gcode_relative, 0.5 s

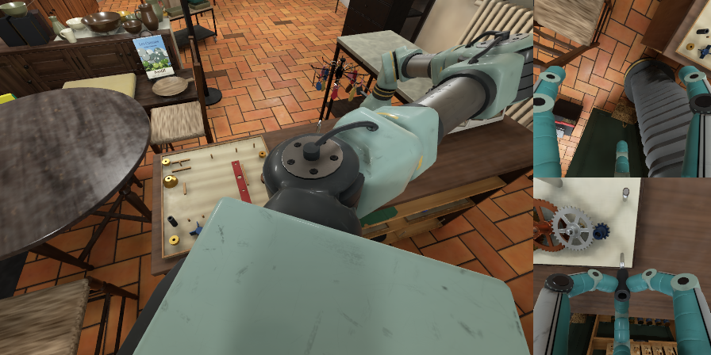R -89 -744 130, 0 0 -100, -98 -20 0, 11, tips 0 -14 132, 13 7 132, -11 6 132. L 488 56 375, 0 0 -100, 0 -100 0, 142, tips 0 82 147, 71 -41 147, -71 -41 147. Base. Head -71 53. Camera 47 -74 652, 19 -57 -80, -95 -33 0

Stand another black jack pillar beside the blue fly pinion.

T1 G91 G1 X0.1 Y0.2 Z-16.9 A0.0 B0.0 C0.0 S0.0
T2 G91 G1 X0.2 Y0.3 Z-0.2
